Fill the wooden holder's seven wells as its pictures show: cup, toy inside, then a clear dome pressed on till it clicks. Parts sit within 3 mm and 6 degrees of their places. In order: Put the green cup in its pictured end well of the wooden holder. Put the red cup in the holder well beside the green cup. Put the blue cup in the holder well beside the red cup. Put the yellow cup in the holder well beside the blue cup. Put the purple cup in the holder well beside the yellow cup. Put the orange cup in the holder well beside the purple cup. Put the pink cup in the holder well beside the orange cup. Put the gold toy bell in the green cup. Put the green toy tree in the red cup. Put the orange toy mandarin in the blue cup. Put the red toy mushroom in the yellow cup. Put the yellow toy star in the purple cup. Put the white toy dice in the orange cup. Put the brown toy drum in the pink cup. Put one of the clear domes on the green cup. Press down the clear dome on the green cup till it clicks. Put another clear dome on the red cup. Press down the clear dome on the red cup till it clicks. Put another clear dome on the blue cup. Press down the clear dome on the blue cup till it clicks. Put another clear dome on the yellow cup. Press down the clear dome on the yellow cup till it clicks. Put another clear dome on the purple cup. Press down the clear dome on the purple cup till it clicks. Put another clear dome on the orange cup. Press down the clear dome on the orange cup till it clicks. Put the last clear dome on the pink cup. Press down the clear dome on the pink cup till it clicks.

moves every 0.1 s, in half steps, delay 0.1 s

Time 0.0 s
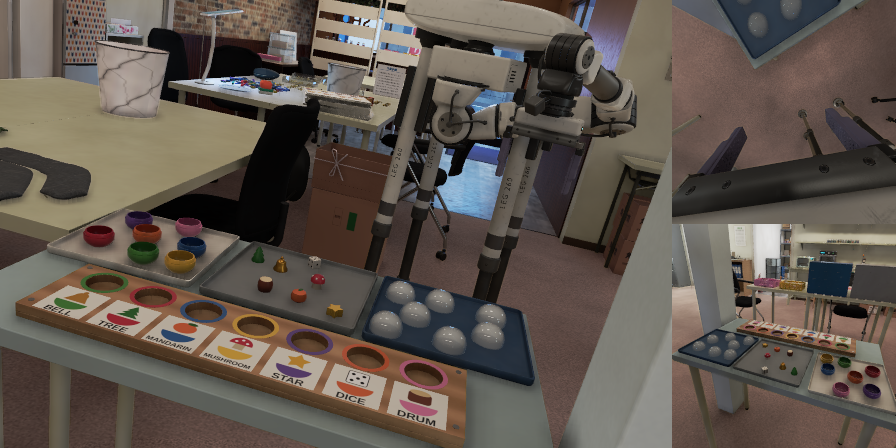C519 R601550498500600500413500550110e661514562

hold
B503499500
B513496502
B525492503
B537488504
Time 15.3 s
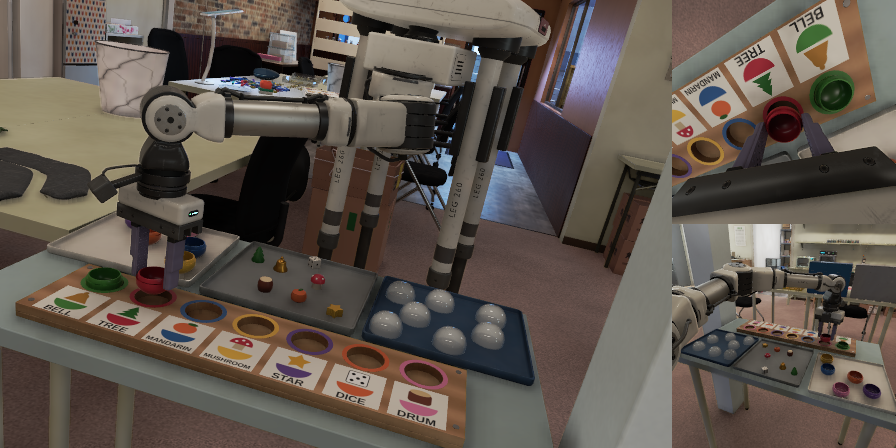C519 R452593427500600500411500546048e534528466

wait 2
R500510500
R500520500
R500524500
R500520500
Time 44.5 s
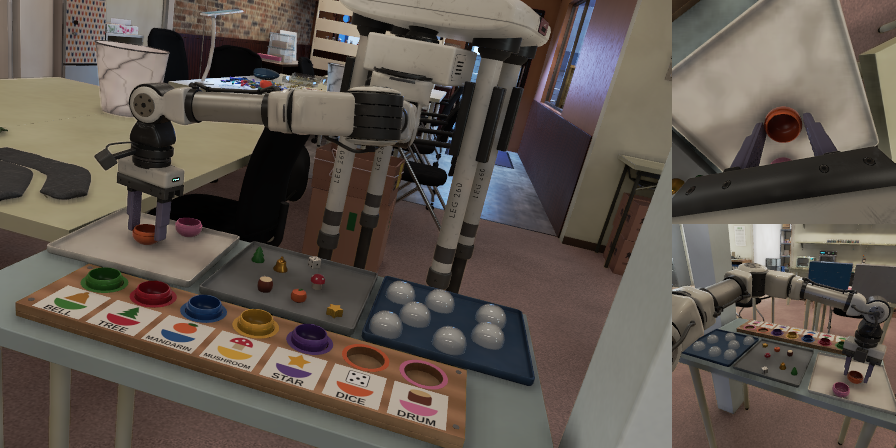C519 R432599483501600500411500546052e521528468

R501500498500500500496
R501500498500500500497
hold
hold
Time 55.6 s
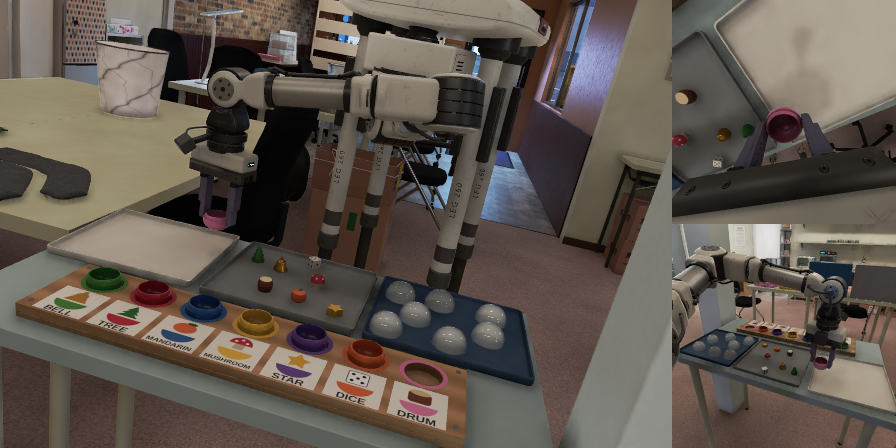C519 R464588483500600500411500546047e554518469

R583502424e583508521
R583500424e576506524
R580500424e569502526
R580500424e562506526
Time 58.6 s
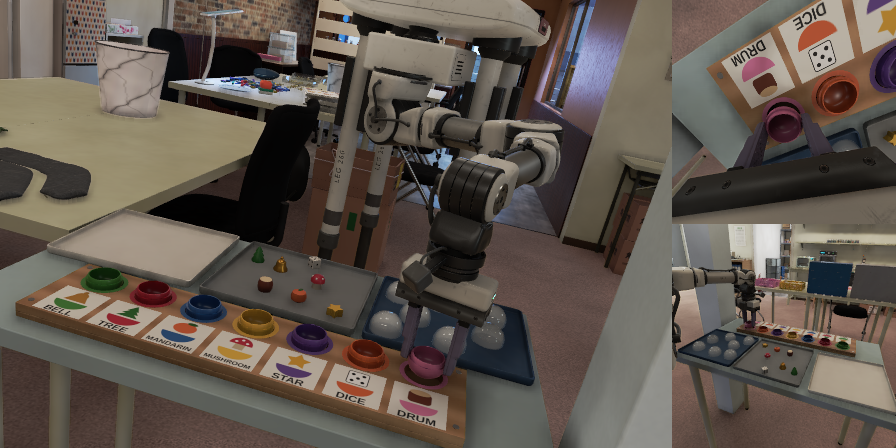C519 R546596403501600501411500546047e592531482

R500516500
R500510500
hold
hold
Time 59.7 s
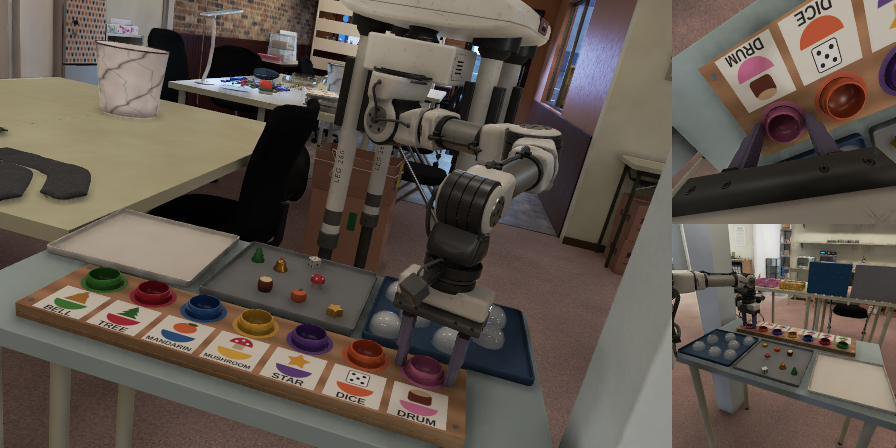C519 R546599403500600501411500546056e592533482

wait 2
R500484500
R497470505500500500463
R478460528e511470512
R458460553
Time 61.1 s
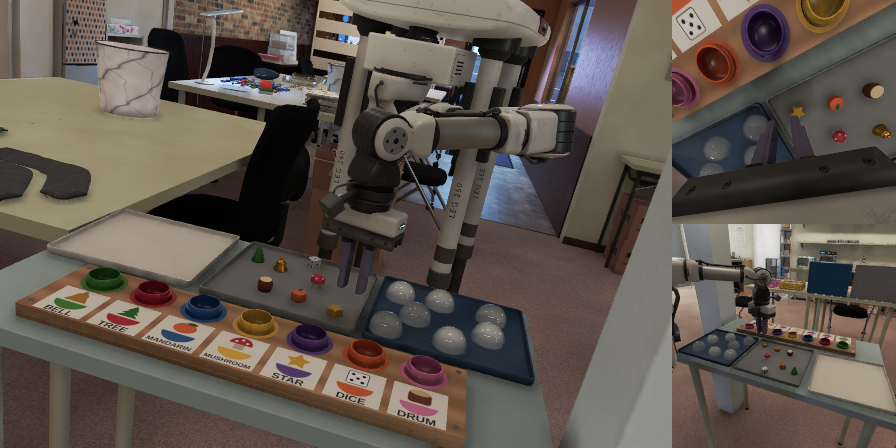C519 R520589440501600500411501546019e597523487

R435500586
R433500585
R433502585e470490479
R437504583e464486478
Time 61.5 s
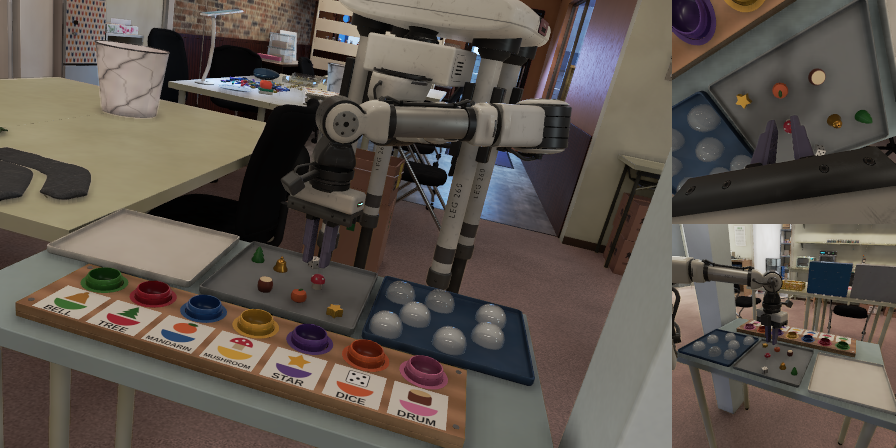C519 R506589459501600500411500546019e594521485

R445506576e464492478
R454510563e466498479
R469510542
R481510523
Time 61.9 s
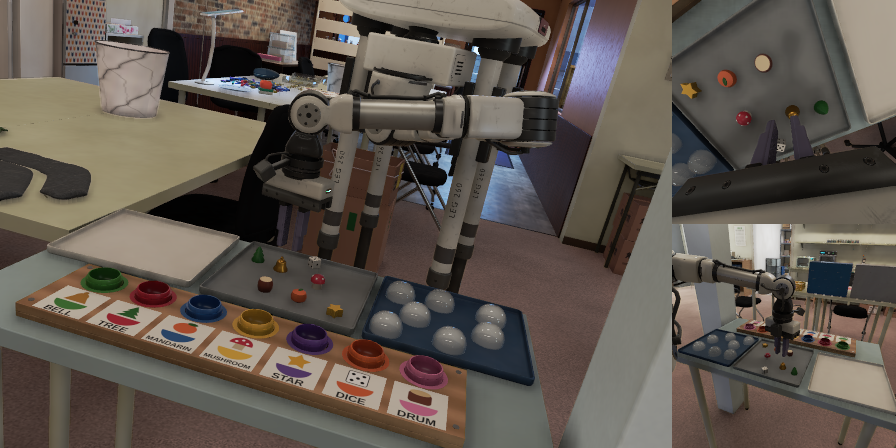C519 R495590474501600500411501546019e586519480

hold
hold
R498500499
hold
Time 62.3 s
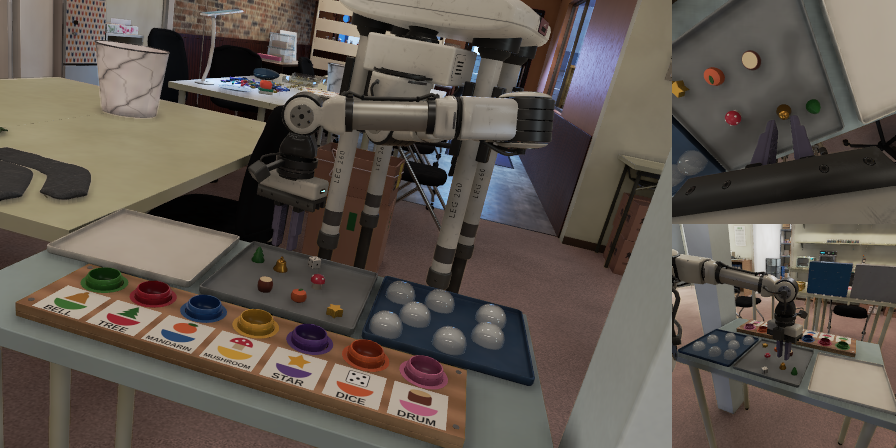C519 R494591476501600500411500546019e584520479

R500502500
hold
hold
hold
R500510500500500500497
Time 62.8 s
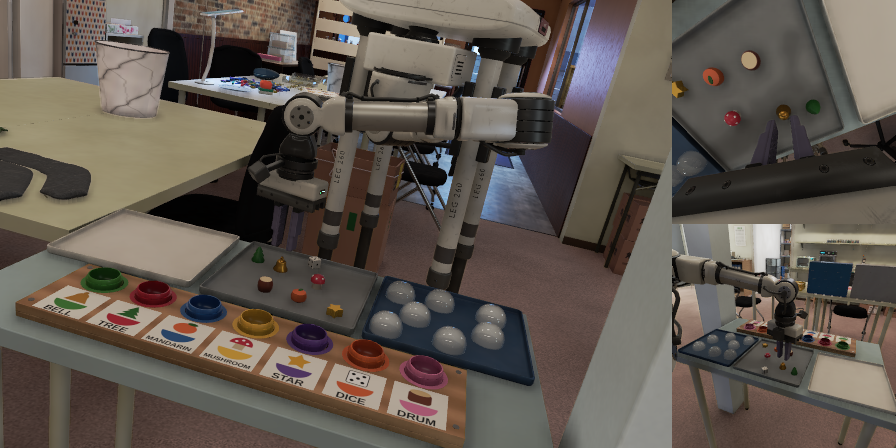C519 R493592476500600501411500546019e583520478

R500520500500500500496
R500524500
R501524498500500500497
R501516498
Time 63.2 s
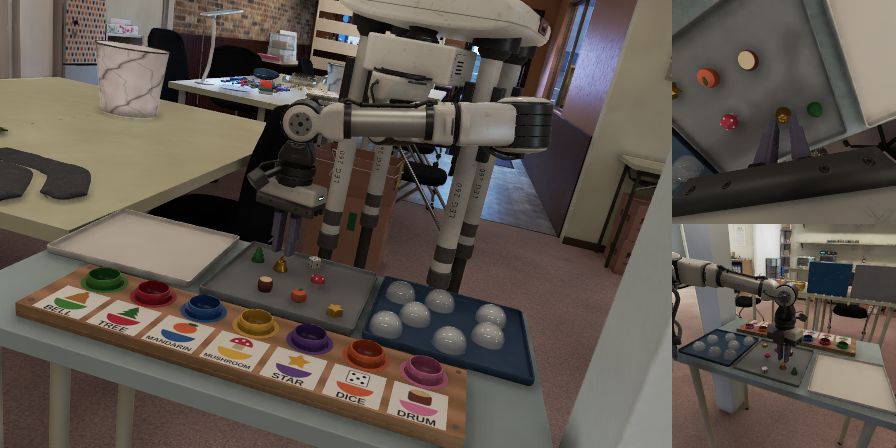C519 R493595476500600501411500546015e583522478

R500510500500500500497
hold
hold
R500500500500500500497
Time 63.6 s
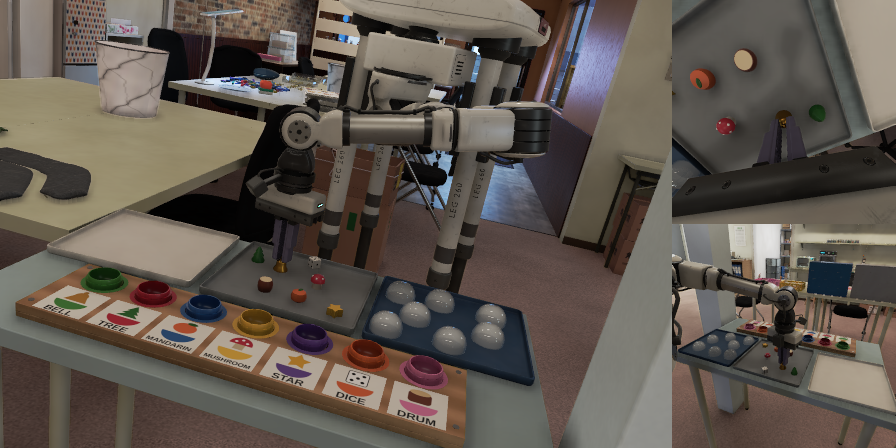C519 R493598476500600501411500546009e583523478

hold
hold
hold
R500488500
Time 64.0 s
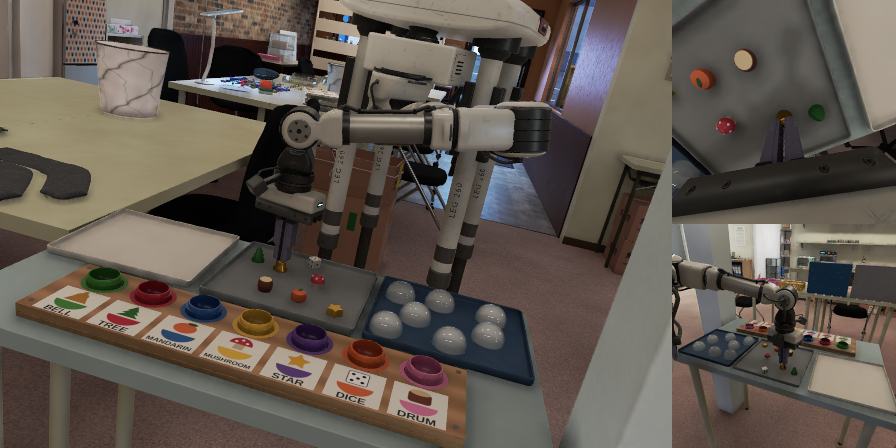C519 R493597476500600501411500546005e583523478

R497472498
R478456482e482478495
R454448465e455474484
R432460450e433484473
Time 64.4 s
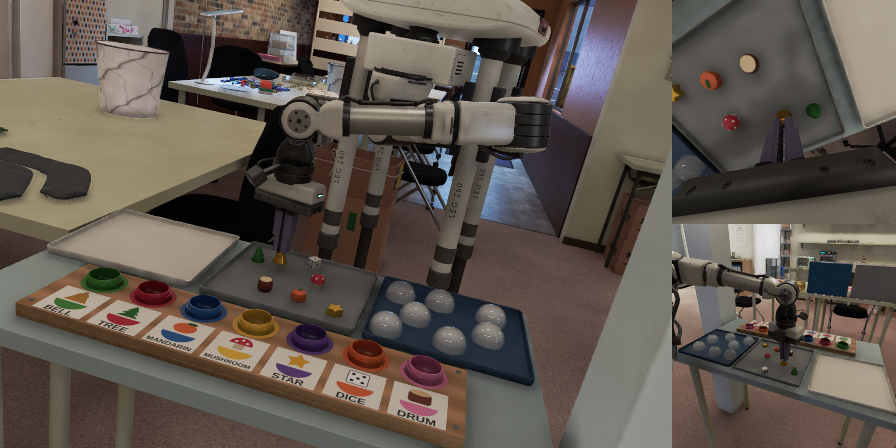C519 R492592474500600500411500546005e582521477

R421476442e422498468
R417490437e417504469
R415496436e412506473
R415500436e411512477
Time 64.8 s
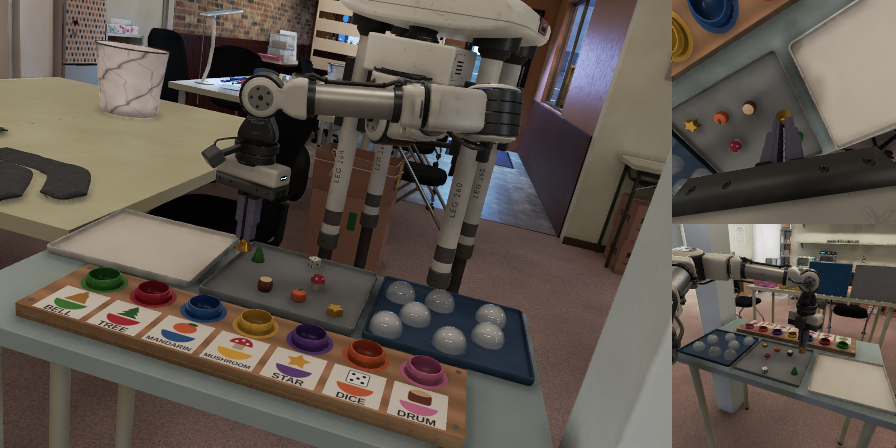C519 R475586462501600501411500546005e565519471

R414500438e412514483
R415500436e409514488
R415500436497500500500e405514492
R415502436e403514499
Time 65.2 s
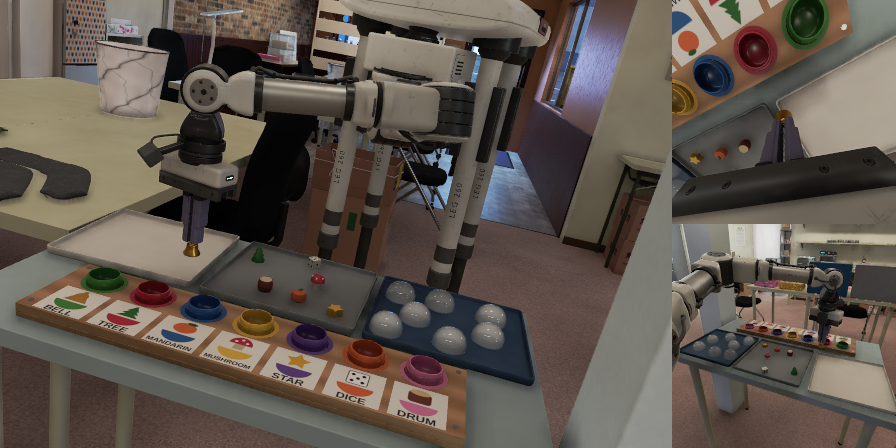C519 R457586449501600501411500546005e545522467

R417506437e402518505
R427508444e408520509
R440510453e420518513
R460512467e442514510
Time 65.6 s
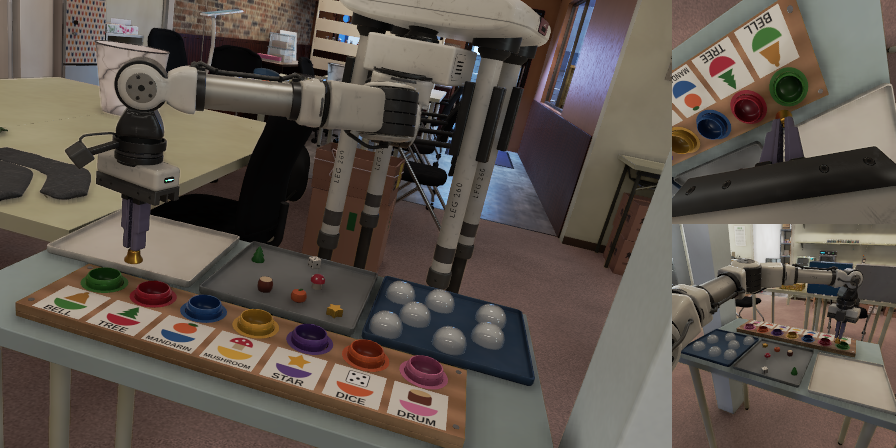C519 R437587435501600501411501546005e520526469

R478514482
R491510491
R498504496
hold
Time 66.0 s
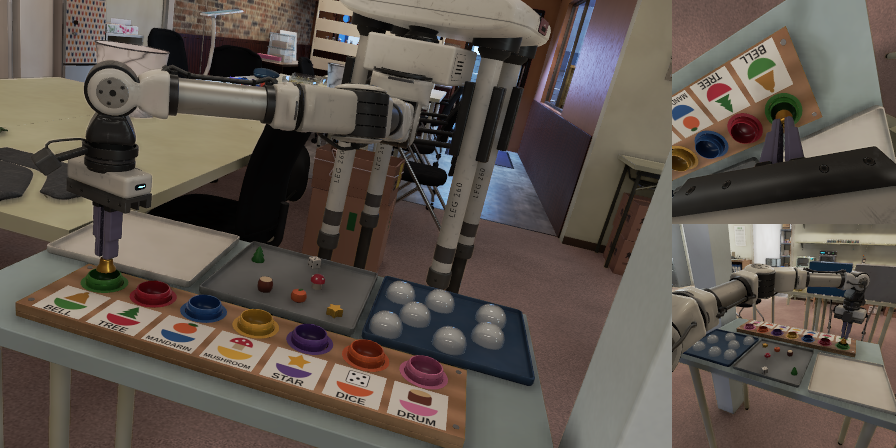C519 R433589432501600500411501546005e515528469

hold
hold
R500512500
R500524500
R500530500
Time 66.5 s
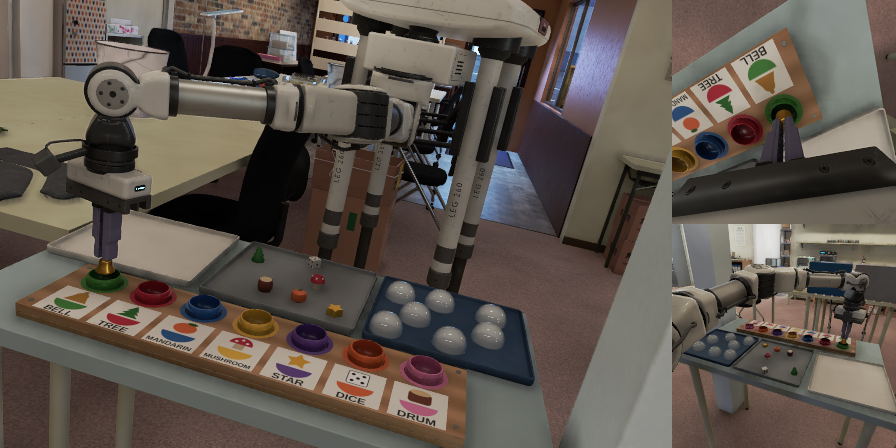C519 R433590431501600500411501546005e515529469

R500528500
R500520500
R500512500
hold
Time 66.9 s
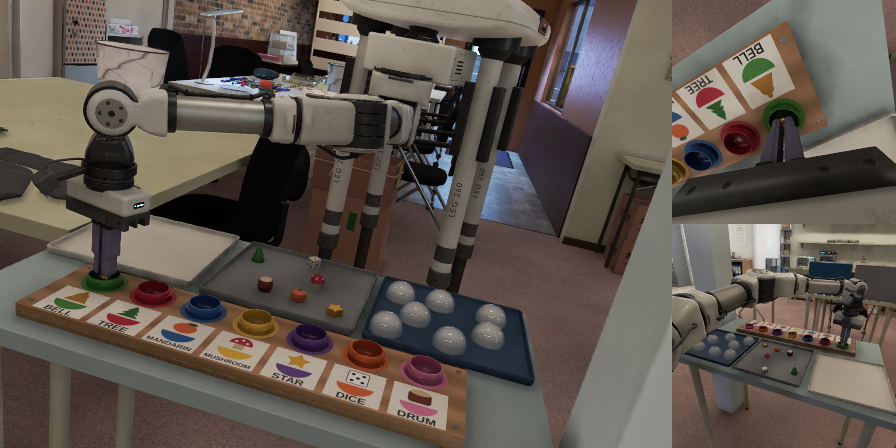C519 R433595432501600500411501546005e515532469

hold
hold
R500500500500500500505
hold
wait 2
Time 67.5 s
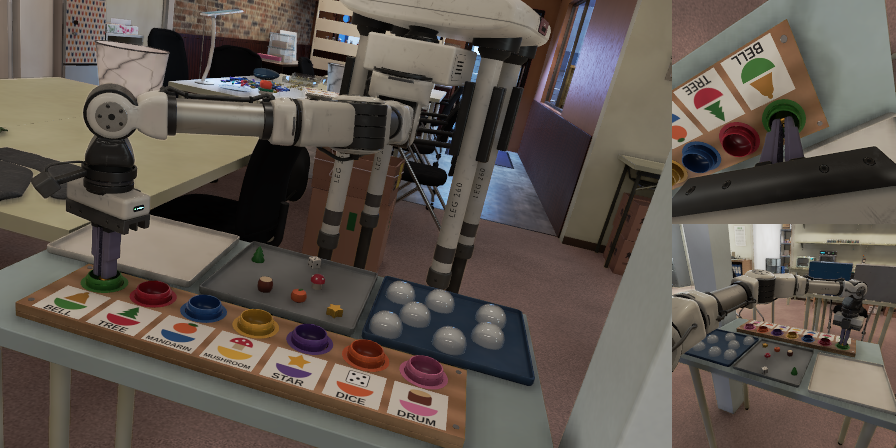C519 R433596432501600500411501546009e515532469

hold
hold
R502486501
R509470509500500500514
R532464532e552466492
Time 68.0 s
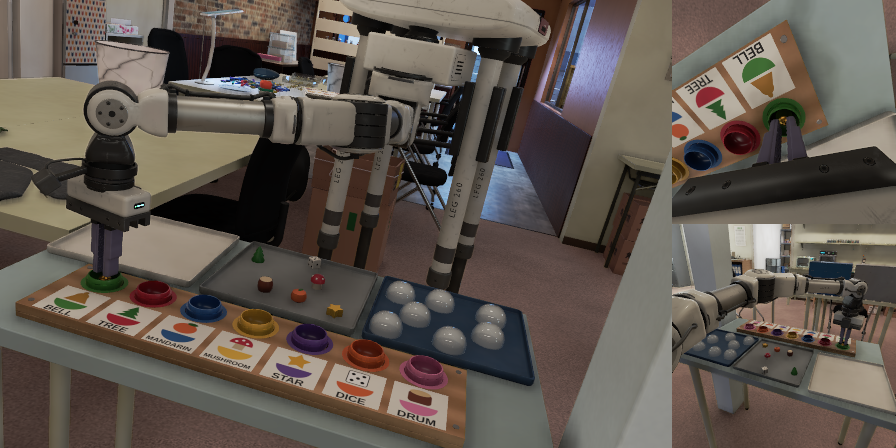C519 R433594432501600500411501546009e516532469

R555468558
R572478572
R576490580e599480494
R579498582e595478500
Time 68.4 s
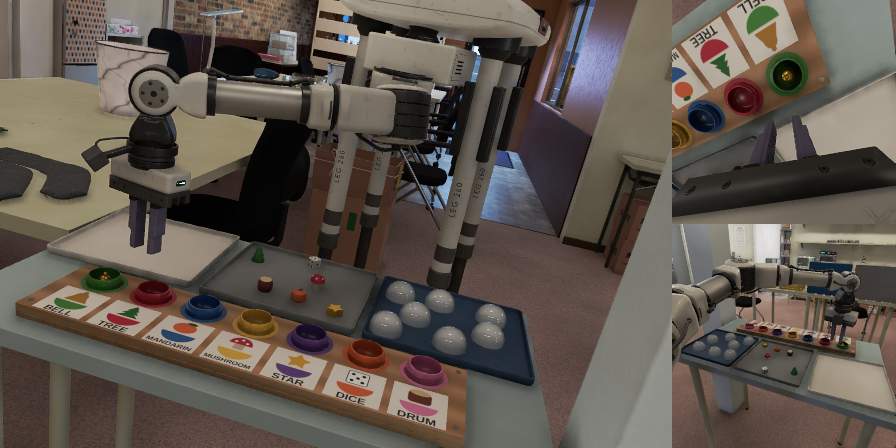C519 R446588444501600499411501546023e531525467

R579500582e593478506
R579500582e588484510
R579502582e583486514
R579504582e581488517
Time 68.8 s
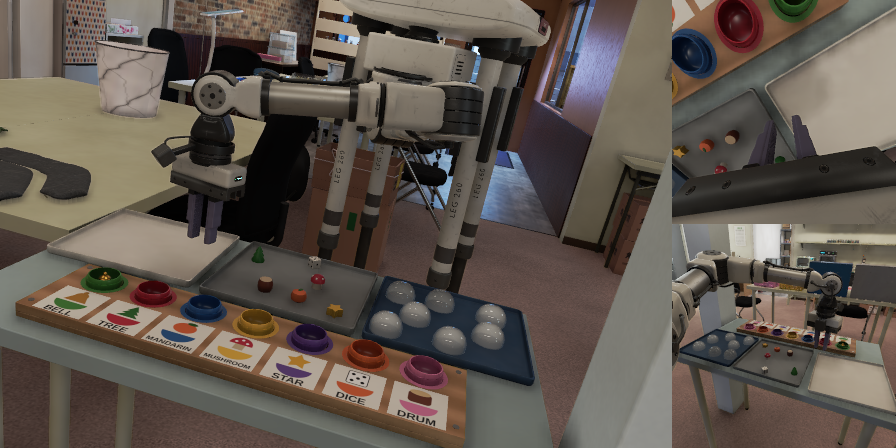C519 R463588462500600499411501546023e551521468

R578504581e577492519
R569508572e567494520
R556512559e553498518
R537514541e534502511
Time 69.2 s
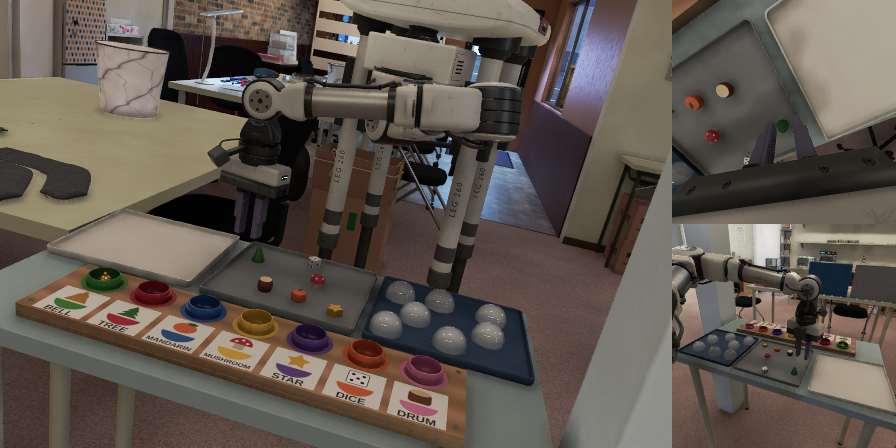C519 R479589478500600499411500546023e568518472

R520514524e518504505
R509510509
hold
R500500500
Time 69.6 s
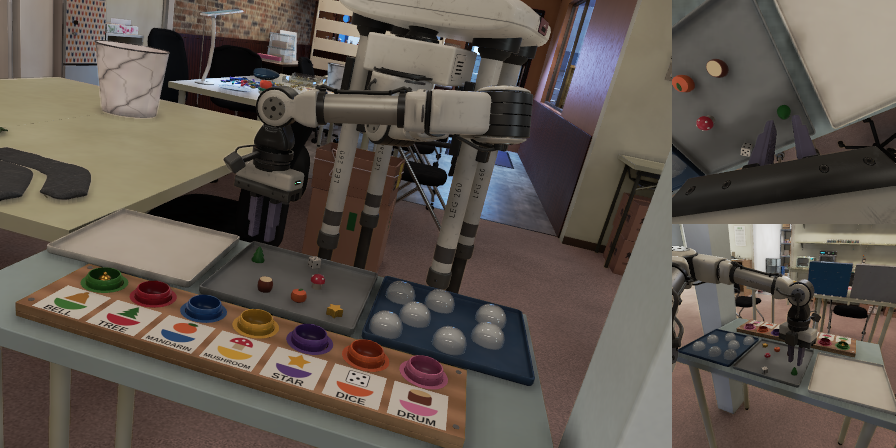C519 R483591482500600500411500546023e572519473

hold
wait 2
R500512500500500500497
R500526500500500500496
R500530500
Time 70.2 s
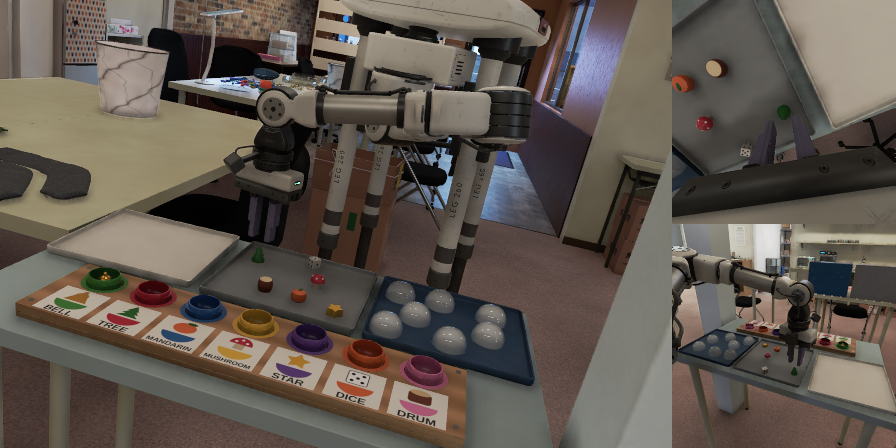C519 R483592482500600500411500546023e572520473

R500528500
R500520500
R499512502
hold
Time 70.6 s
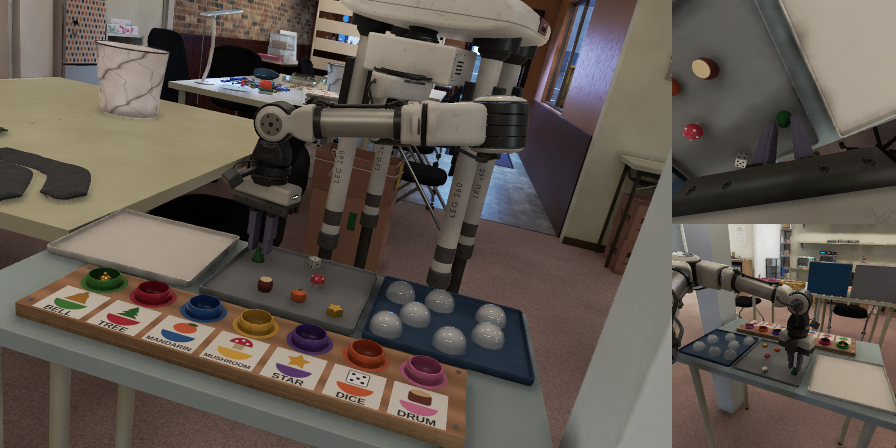C519 R483598482501600500411500546019e572523472

hold
R500500500500500500497
hold
hold
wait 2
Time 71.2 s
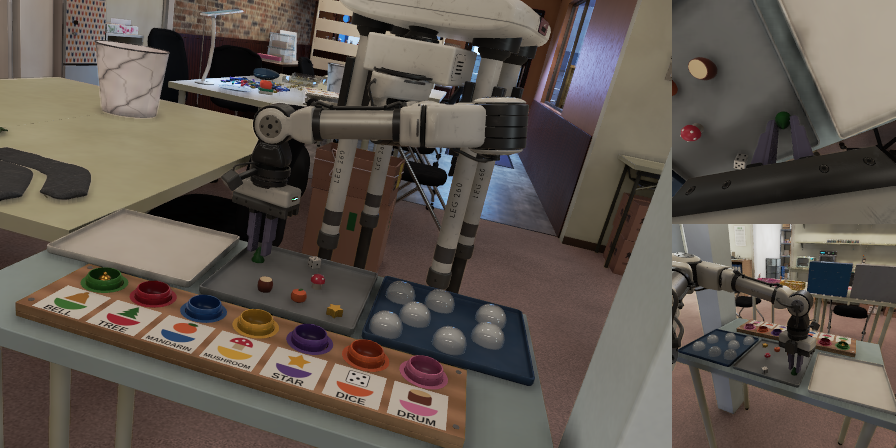C519 R483599482500600500411500546016e572523472

R500500500500500500497
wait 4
R500486500
R497470493e502480504
R485456472e492476501
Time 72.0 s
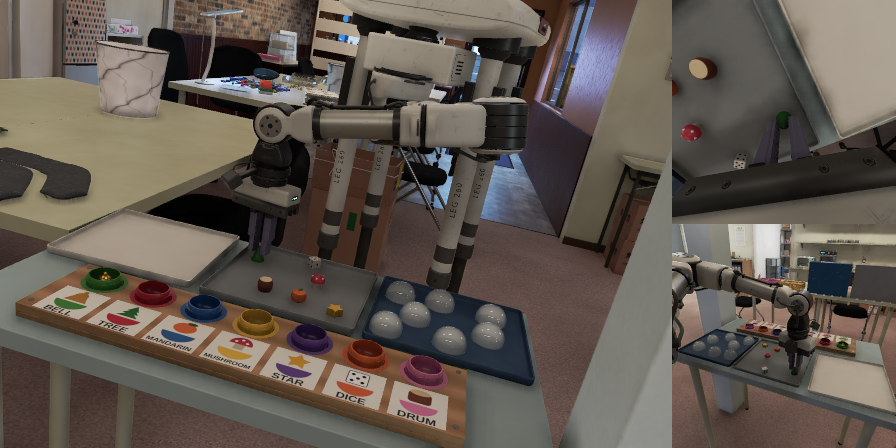C519 R483598482501600500411500546015e572523472

R472452449e481482496
R460462428e465492490
R453476414e454502485
R449488408e448508483
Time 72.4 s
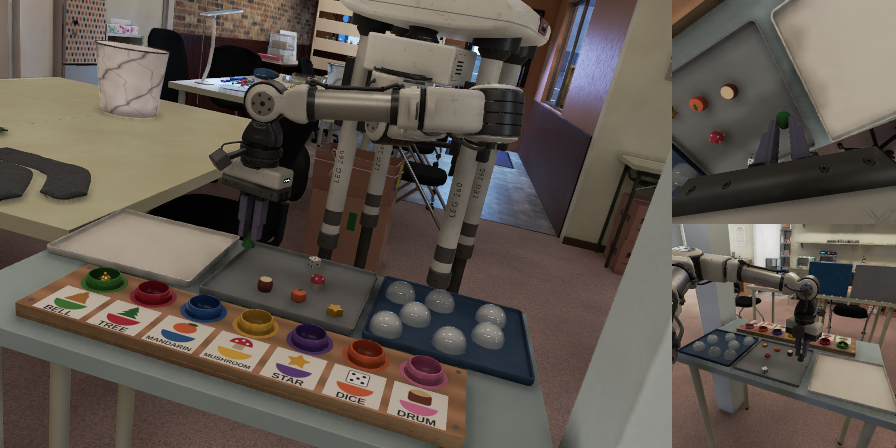C519 R477589472501600500411500546015e567519472

R450496407e445510484
R452500408e440512485
R452502408e439516486
R449502408e432516489
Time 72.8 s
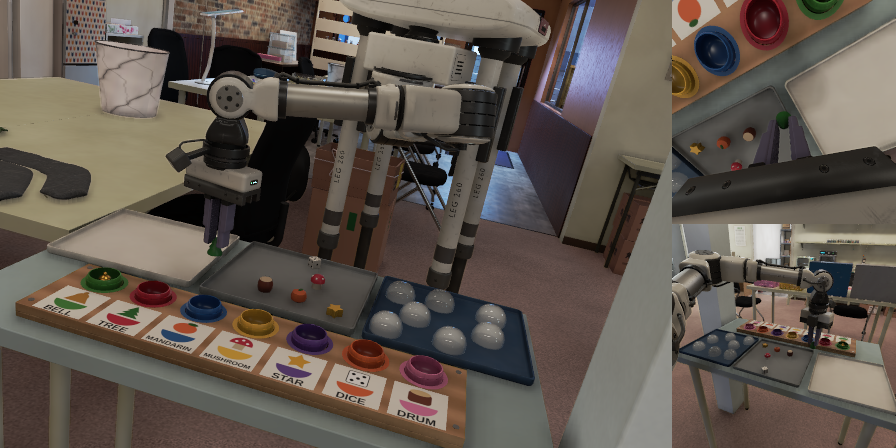C519 R466587452501600501411500546015e555521468

R451504410e428518491
R457508419e433518495
R465512434e441514498
R477512457
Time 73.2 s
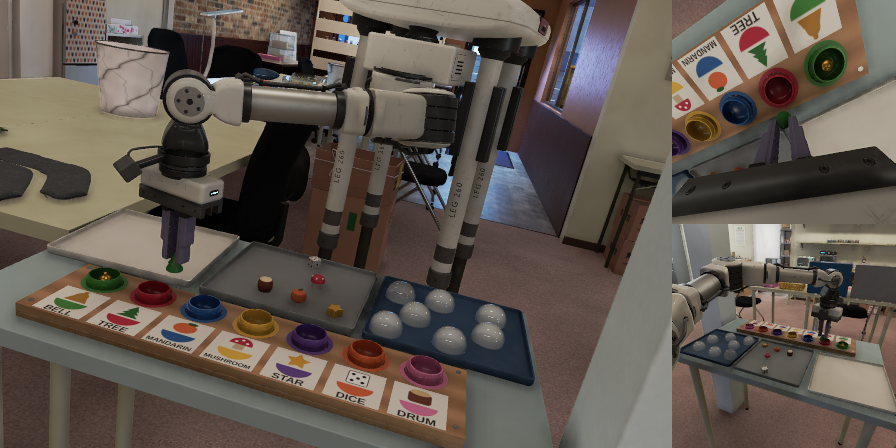C519 R455588433501600501411500546015e540525466

R487512474
R496510488
R500504497
hold
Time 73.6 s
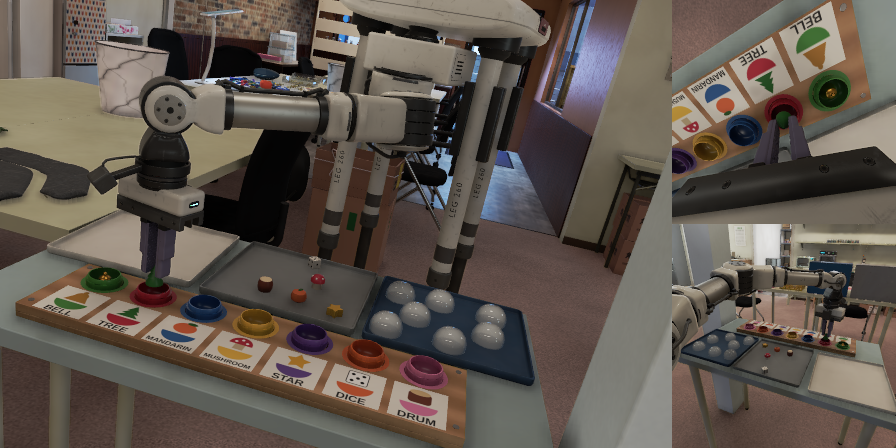C519 R452590427501600500411501546015e534527466

hold
hold
R500510500
R500518500
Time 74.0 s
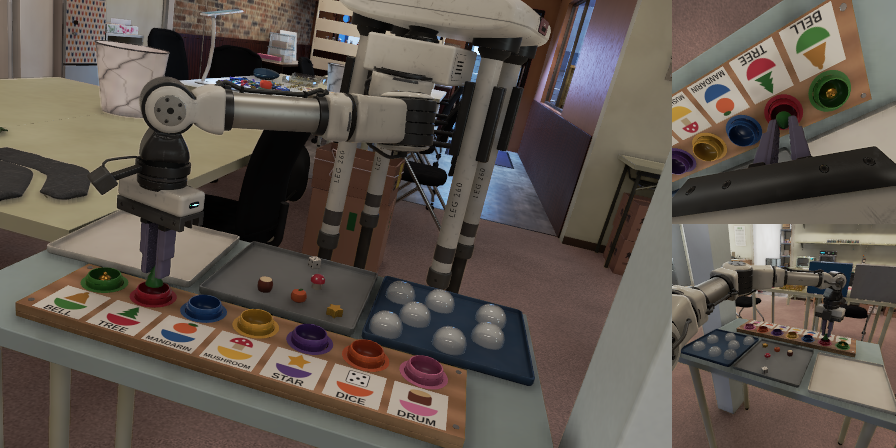C519 R452590427501600500411501546015e534527466

R500522500
R500520500
R500516500
R500508500
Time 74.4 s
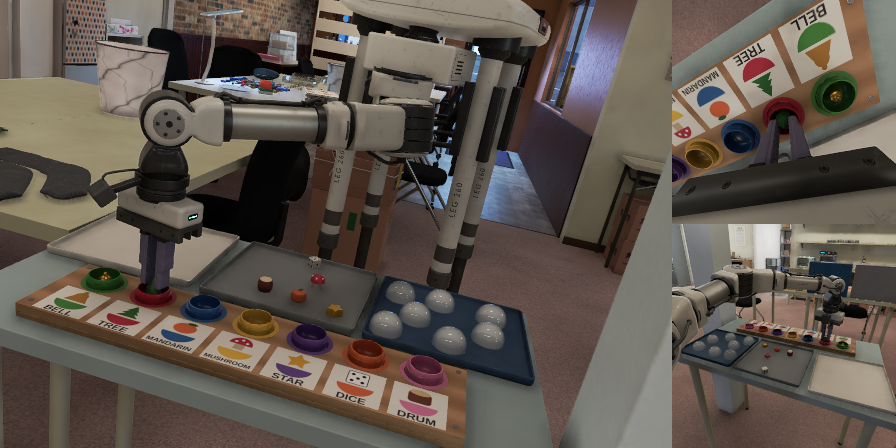C519 R452595427501600500411501546015e534530466

R500502500
hold
hold
R500500500500500500511
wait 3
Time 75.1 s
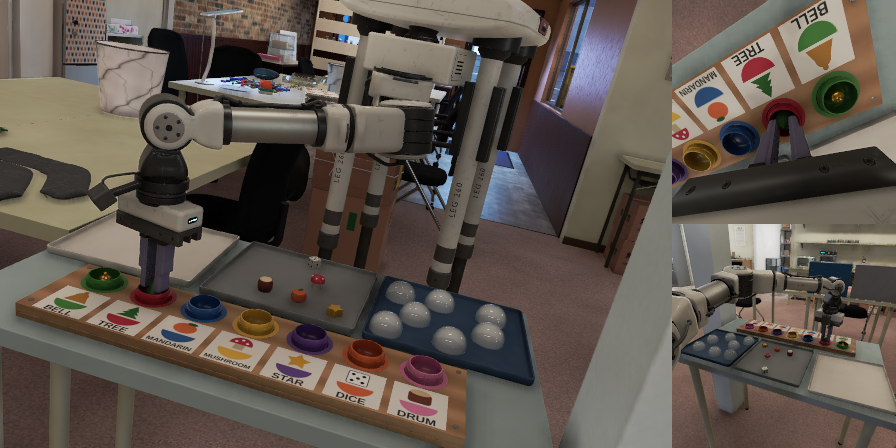C519 R452595427501600500411501546020e534530466

hold
hold
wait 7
R501494498
R502490497500500500474
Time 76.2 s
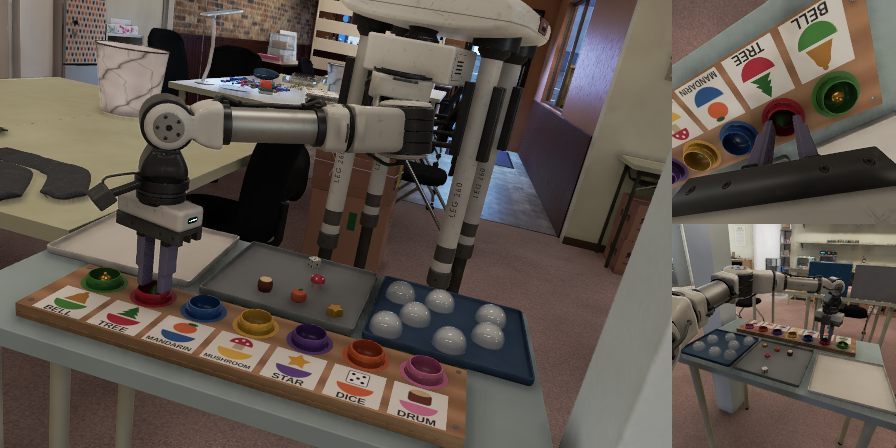C519 R452595427501600500411501546026e534530466

R502492497
R501496498
hold
hold
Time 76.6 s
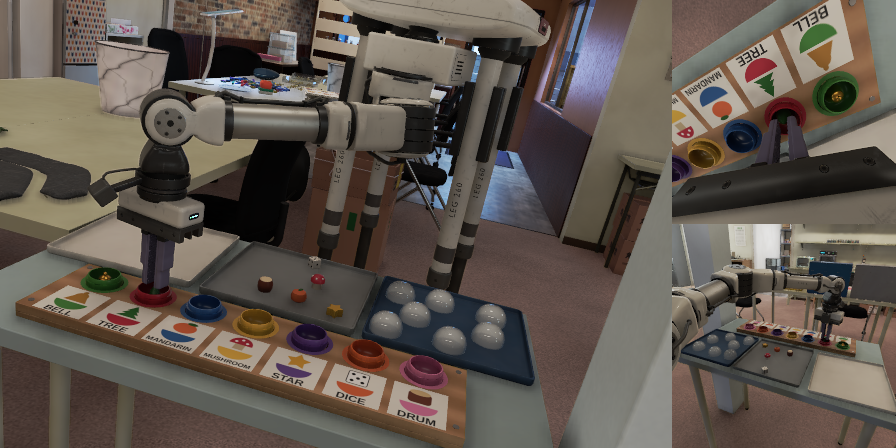C519 R452594426501600500411501546004e534530466

hold
R500502500
hold
R500504500
R500504500
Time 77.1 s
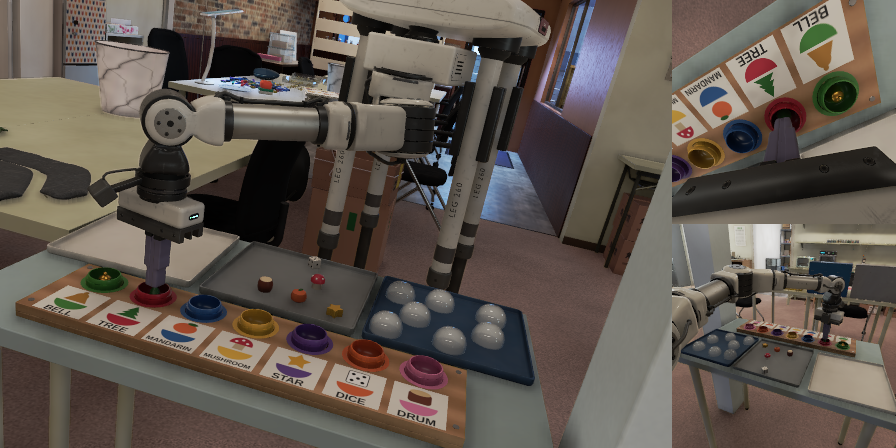C519 R452594426501600500411501546000e534530466

R500504500
R499502502
R496502502
hold
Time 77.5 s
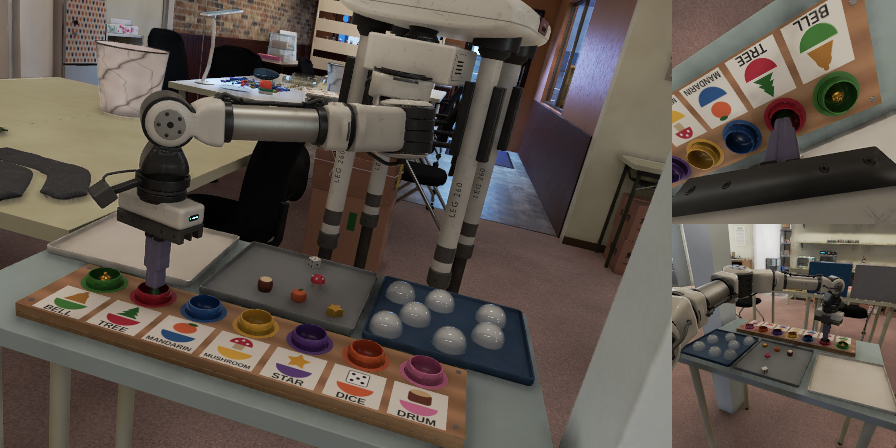C519 R452594427501600500411501546000e534530466

hold
R500500500
R500498500
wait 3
R508488503500500500534
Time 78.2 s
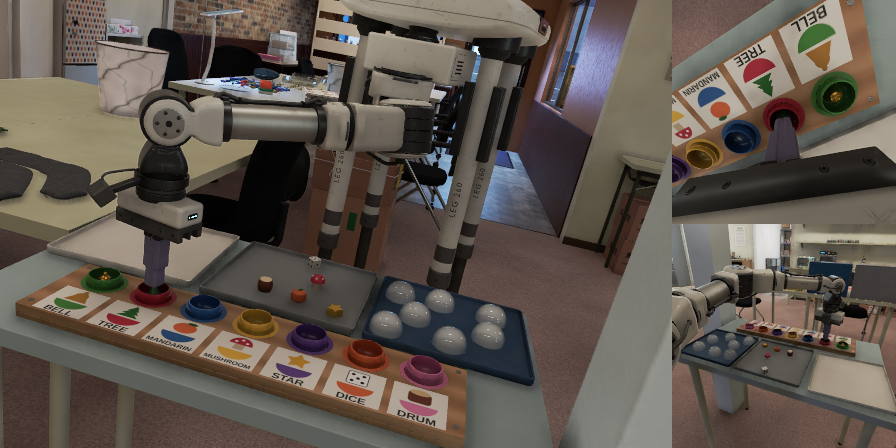C519 R452594427501600500411501546000e534530466

R519476508e523478502
R547472520e555474502
R572478533e589478506
R590484539e602480510
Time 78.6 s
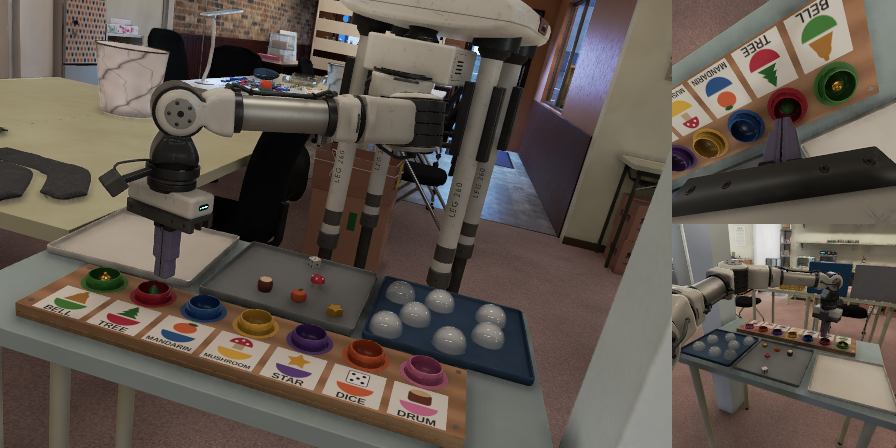C519 R457590429501600500411501546008e540526466

R595490542e605480517
R598496544e608486524
R600502545e604492529
R600508543e600492535
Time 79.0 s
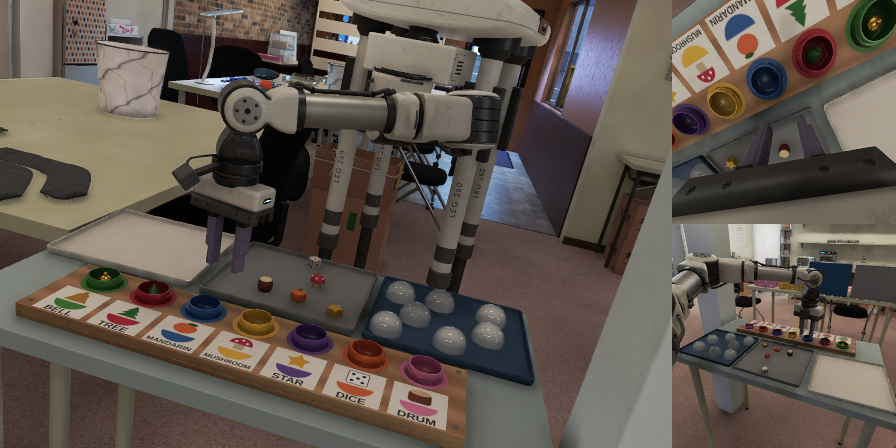C519 R477588438500600499411501546034e562522469

R595510542
R584518537
R567524530
R541526519
